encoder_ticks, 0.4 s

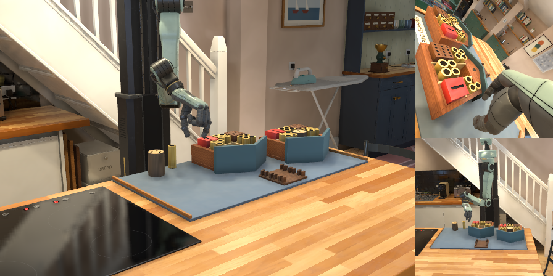R joints 46 3 120 35 -96 -62, 469 -226 1072, 14 -14 -98, 91 41 7, 26, tips 20 25 149, 20 88 150, 8 52 89, -13 48 80. Torso joints 831. Base. Camera 1712 -1405 1494, -69 68 -25, 71 71 0
2571,2078,3414,2443,959,1346,26,20,25,149,20,88,150,8,52,89,-13,48,80,831,0,0,2048

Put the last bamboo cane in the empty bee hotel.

2635,2066,3436,2405,951,1480,26,20,25,149,20,87,150,8,52,89,-13,48,79,831,0,0,2048
